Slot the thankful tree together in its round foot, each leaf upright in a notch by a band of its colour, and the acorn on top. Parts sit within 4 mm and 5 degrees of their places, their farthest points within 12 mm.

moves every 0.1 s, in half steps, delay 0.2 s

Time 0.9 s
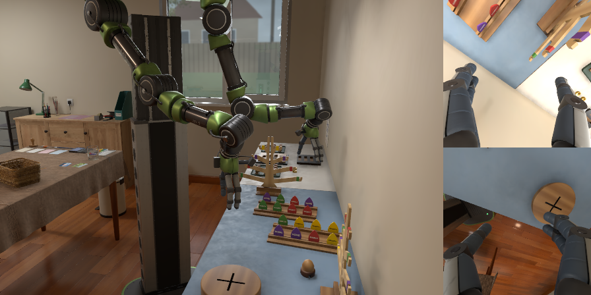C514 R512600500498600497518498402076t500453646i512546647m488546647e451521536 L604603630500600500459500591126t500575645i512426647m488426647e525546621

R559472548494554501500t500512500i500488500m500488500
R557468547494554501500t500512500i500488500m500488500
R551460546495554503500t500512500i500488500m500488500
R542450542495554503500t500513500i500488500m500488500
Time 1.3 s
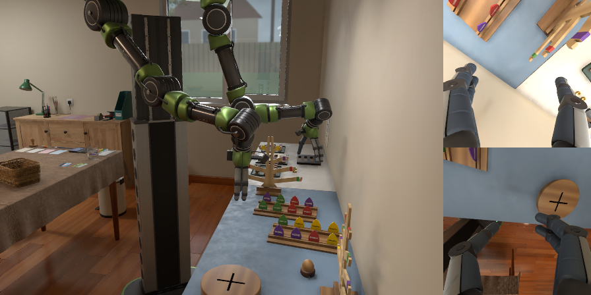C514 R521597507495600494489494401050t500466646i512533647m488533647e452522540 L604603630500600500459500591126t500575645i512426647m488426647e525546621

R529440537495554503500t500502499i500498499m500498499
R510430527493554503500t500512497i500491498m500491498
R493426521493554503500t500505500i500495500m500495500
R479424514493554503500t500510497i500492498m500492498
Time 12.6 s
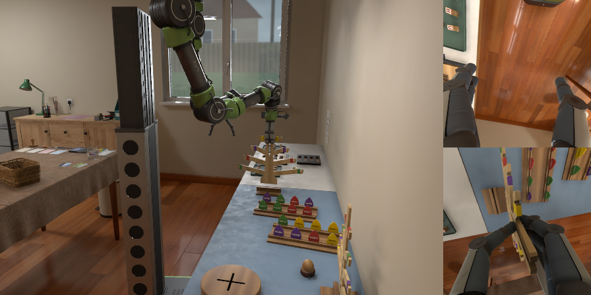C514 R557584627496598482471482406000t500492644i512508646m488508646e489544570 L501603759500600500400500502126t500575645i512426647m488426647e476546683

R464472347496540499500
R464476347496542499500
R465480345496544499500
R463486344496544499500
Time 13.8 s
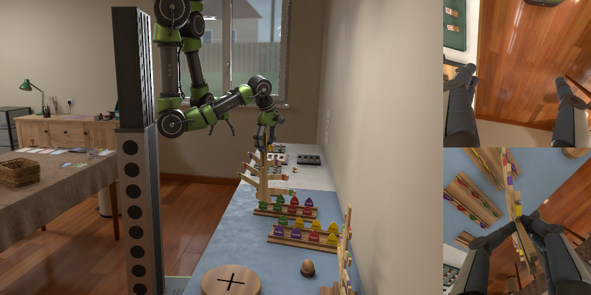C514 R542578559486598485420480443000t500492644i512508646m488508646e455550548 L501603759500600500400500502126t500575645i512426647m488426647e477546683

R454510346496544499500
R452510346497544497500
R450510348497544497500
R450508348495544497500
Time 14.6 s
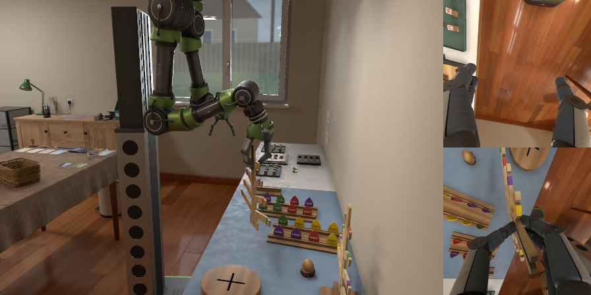C514 R528581513482598490403481485000t500492644i512508646m488508646e449549556 L501603759500600500400500502126t500575645i512426647m488426647e477546683

R448502345496544499500
R448502345496542499500
R448502347496538499500
R452502356496530499500
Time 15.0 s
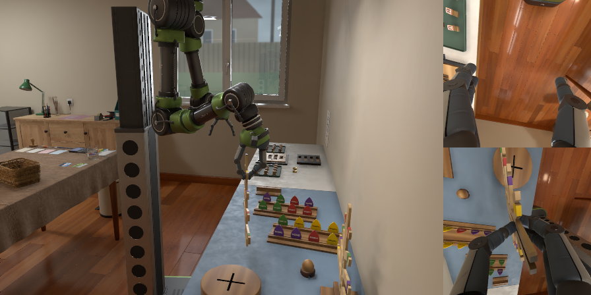C514 R521582490481598493402481508000t500492644i512508646m488508646e457550554 L501603759500600500400500502126t500575645i512426647m488426647e477546683

R455502371496522499500
R464504396496514499500t500528483m500474485
R473508420
R482516451
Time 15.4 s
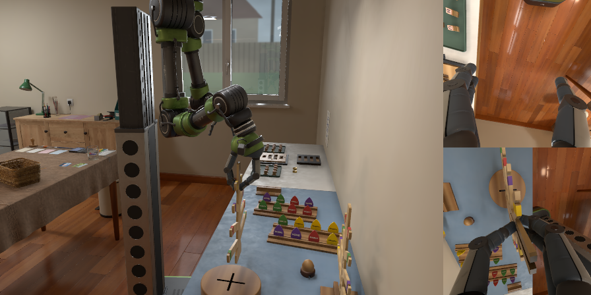C514 R514582470481598495404482522000t500492644i512508646m488508646e463550546 L501603758500600500400500502126t500575645i512426647m488426647e477546683

R492522474
R496524491
R497520497
R498514500
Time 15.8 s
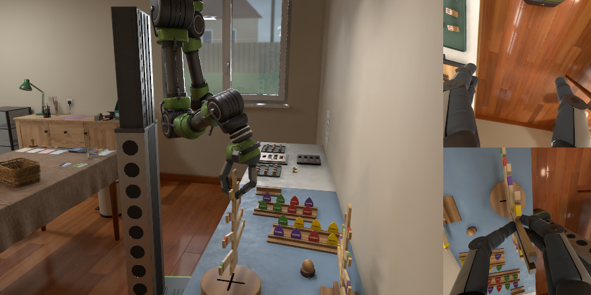C514 R512586464481598494404482523000t500492644i512508646m488508646e465550543 L501603758500600500400500502126t500575645i512426647m488426647e477546683

R498510500
R498506500
R498504500
R498502500
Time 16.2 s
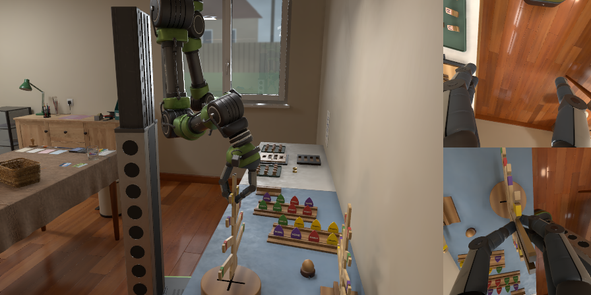C514 R512587464481598494404482523000t500492644i512508646m488508646e464550543 L501603758500600500400500502126t500575645i512426647m488426647e477546683

hold
R498500500
hold
hold
hold
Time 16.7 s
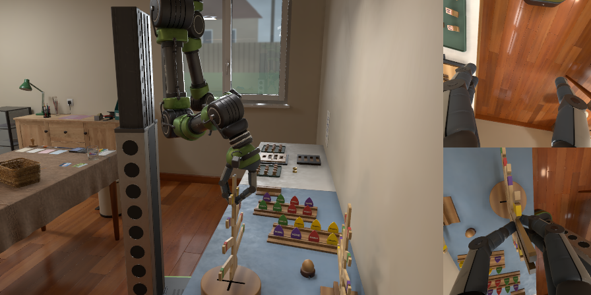C514 R512588464481598494404482523000t500492644i512508646m488508646e464550544 L501603758500600500400500502126t500575645i512426647m488426647e477546683

hold
R498500502
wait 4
R496508499502500502500
R494518501501498504500
R494526501t500527483i500473484
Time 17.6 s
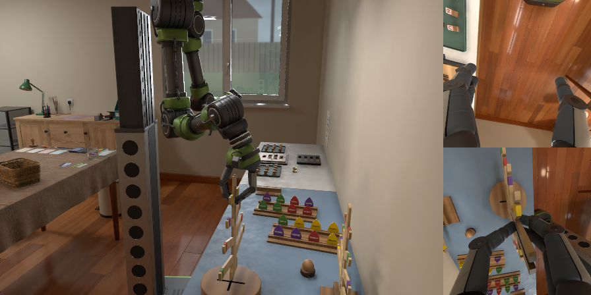C514 R512588464480598494404482523000t500492644i512508646m488508646e464550544 L501603758500600500400500502126t500575645i512426647m488426647e477546683

R494528501
R496522501
R496514499
hold
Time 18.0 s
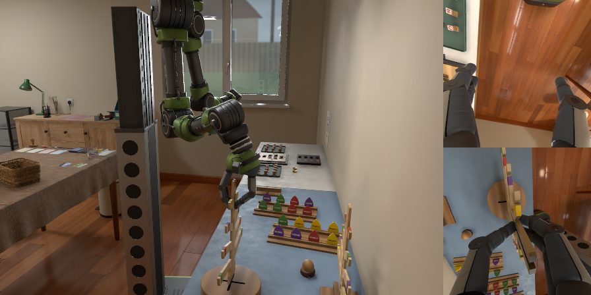C514 R512592464479598494404480522000t500492644i512508646m488508646e464550544 L501603758500600500400500502126t500575645i512426647m488426647e477546683

hold
hold
hold
R497500497
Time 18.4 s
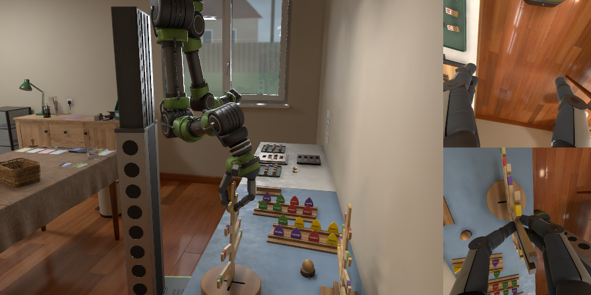C514 R512593464479598494404480522000t500492644i512508646m488508646e464550544 L501603758500600500400500502126t500575645i512426647m488426647e477546683

hold
R497502497
R497504497
hold
R498506500
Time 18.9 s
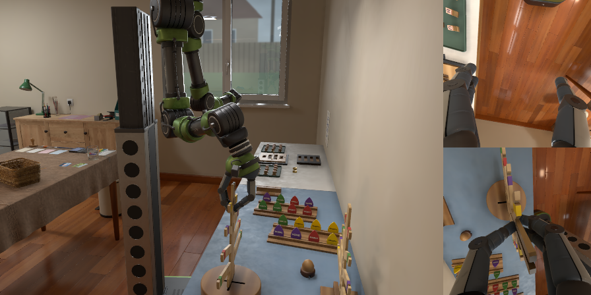C514 R511594464479598494404480522000t500492644i512508646m488508646e464550544 L501603758500600500400500502126t500575645i512426647m488426647e477546683

R498506500
R498506502502500500500
R499508504504500501500
R499510504506500499500
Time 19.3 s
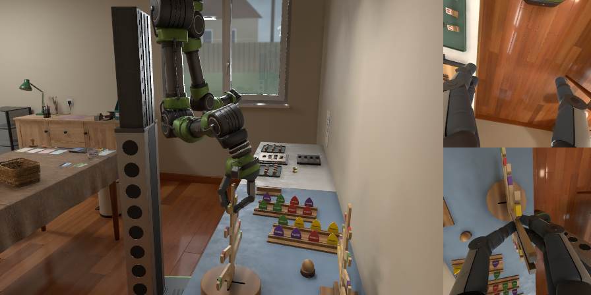C514 R511594464479598494404480522000t500492644i512508646m488508646e464550544 L501603759500600500400500502126t500575645i512426647m488426647e477546683

R498514502
R497514495506500499500
R493516484509500498500
R491514475513500497500
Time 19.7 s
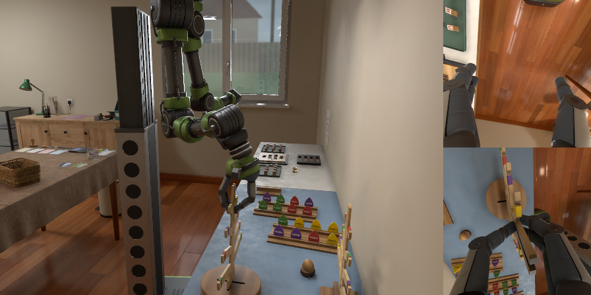C514 R511595464479598496404480522000t500492644i512508646m488508646e464550544 L501603759500600500400500502126t500575645i512426647m488426647e477546683

R490512471513500497500
R490508471513500497500
R491510477
hold
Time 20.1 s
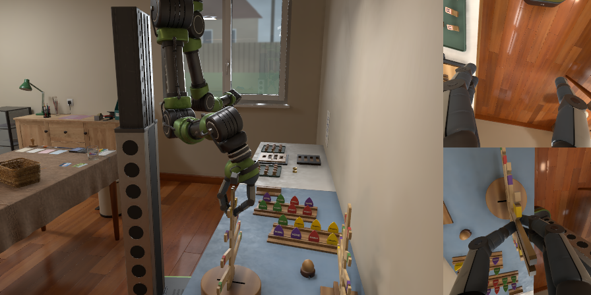C514 R511595461480598502404480521000t500492644i512508646m488508646e466550539 L501603759500600500400500502126t500575645i512426647m488426647e477546683

hold
hold
hold
hold
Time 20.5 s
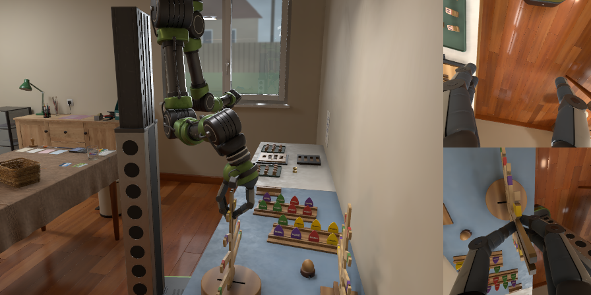C514 R510596459481598504404480520000t500492644i512508646m488508646e467549537 L501603758500600500400500502126t500575645i512426647m488426647e477546683

R496510501
R496516499
R497522497t500526484m500474484
R498526498
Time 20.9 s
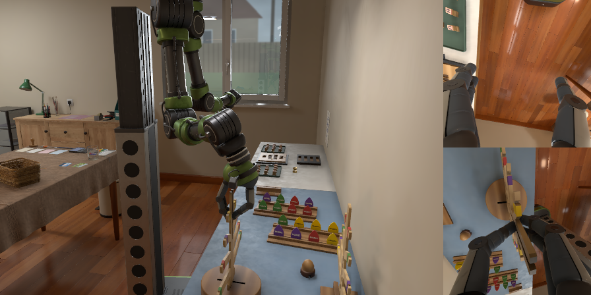C514 R510597459481598504404480520000t500492644i512508646m488508646e467549537 L501603759500600500400500502126t500575645i512426647m488426647e477546683

R498524498
hold
hold
R496510499
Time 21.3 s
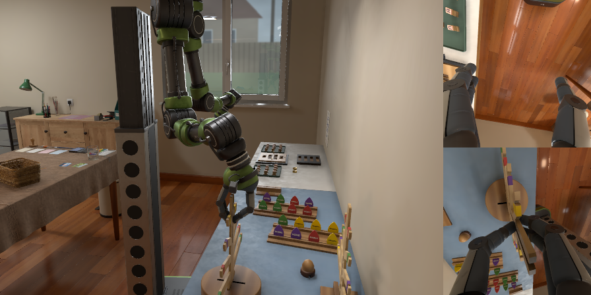C514 R511600459481598504404480520000t500492644i512508646m488508646e467549537 L501603759500600500400500502126t500575645i512426647m488426647e477546683

hold
R496510499
hold
hold
R496506499t500514493i500485493m500486493
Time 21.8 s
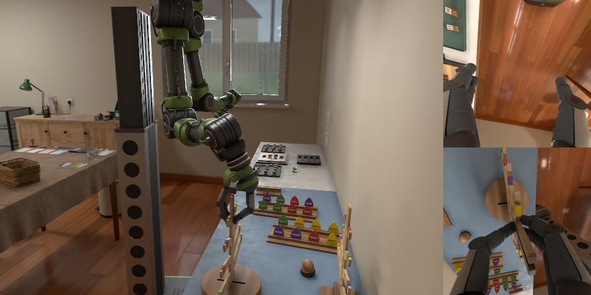C514 R511600459481598504404481520000t500492644i512508646m488508646e467549537 L501603759500600500400500502126t500575645i512426647m488426647e477546683

R498502500t500499500i500499500m500499500
R498500500t500499500i500501500m500501500
Rt500498500i500503500m500503500
Rt500497500i500503500m500503500
R496498499t500495500i500506500m500506500
R496488499t500493501
R498474502t500496501
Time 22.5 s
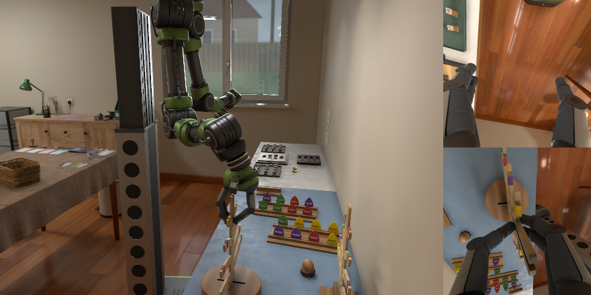C514 R511600459481598504404480520006t500488644i512511646m488511646e467549537 L502603758500600500400500502126t500575645i512426647m488426647e477546683

R498450500
R498428500t500497500i500503500m500503500
R498410500t500497500
R498404500
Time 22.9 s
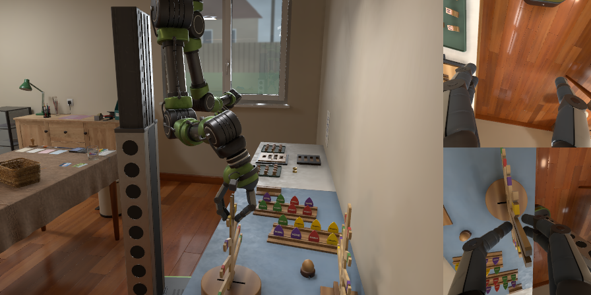C514 R511595459481598504404480520015t500483645i512516646m488516646e467549536 L501603758500600500400500502126t500575645i512426647m488426647e477546683

R498414500
R500428498
R515448497
R534460493
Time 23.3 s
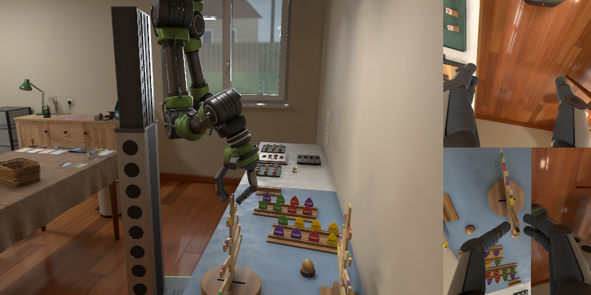C514 R511581459481598504404480520020t500480645i512518646m488518646e469549534 L501603758500600500400500502126t500575645i512426647m488426647e477546683

R564472488498502502500
R592478482496502501500
R618482475491502502500
R636486469489502502500
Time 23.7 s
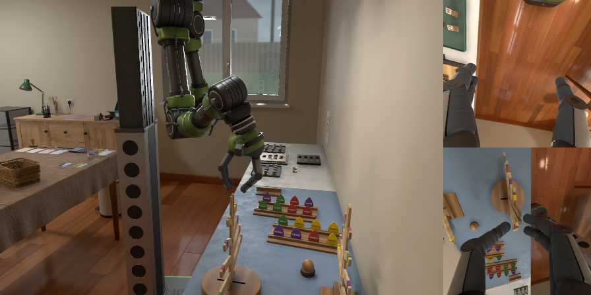C514 R519575457480598504404480521021t500480645i512518646m488518646e473547529 L501603758500600500400500502126t500575645i512426647m488426647e477546683

R646490463487502501500
R648494459487502501500
R650494462485502501500
R652494468485502503500
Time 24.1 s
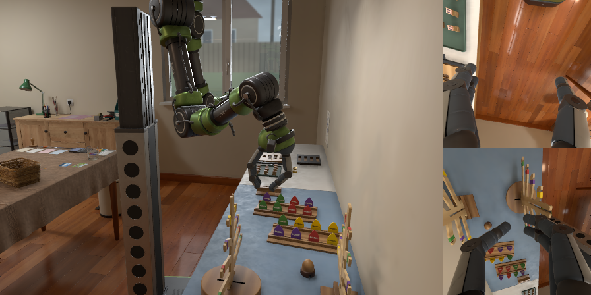C514 R540573452479598498405480523021t500480645i512518646m488518646e484543520 L502603758500600500400500502126t500575645i512426647m488426647e477546683

R653490475485502503500
R652490478485502503500
R641490484487502501500
R624492486490502500500
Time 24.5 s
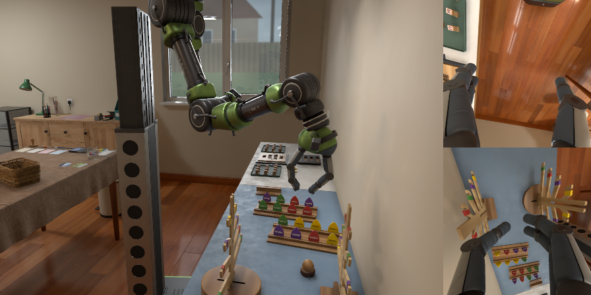C514 R564572447476597492406479526021t500480645i512518646m488518646e499535514 L501603758500600500400500502126t500575645i512426647m488426647e477546683

R596498491
R569504493494500499500
R540514497
R517522498
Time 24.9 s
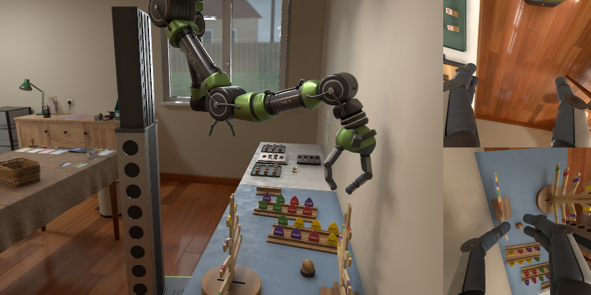C514 R580572445475596488406479527021t500480645i512518646m488518646e511526510 L502603758500600500400500502126t500575645i512426647m488426647e477546683

R504522499
R500518500
hold
R498506502
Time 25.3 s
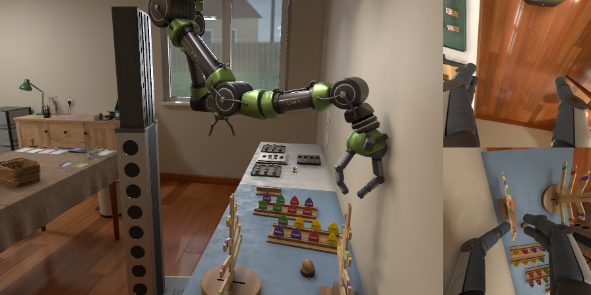C514 R584575445476596487406480528021t500480645i512518646m488518646e512525510 L501603758500600500400500502126t500575645i512426647m488426647e477546683

hold
hold
hold
R493508503500500498500
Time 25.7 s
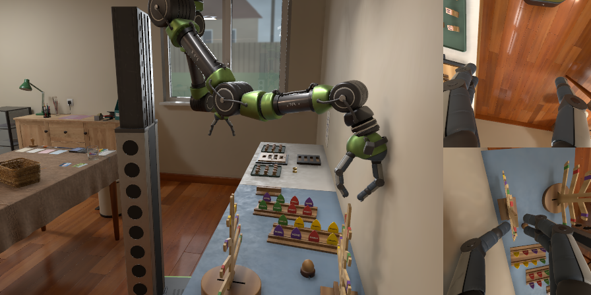C514 R584576445476596487406480527021t500480645i512518646m488518646e512525510 L501603758500600500400500502126t500575645i512426647m488426647e477546683

R489520504
R489540504
R491556502t500503500i500496500m500497500
R496560501t500504500m500496500
R498552500i500495500
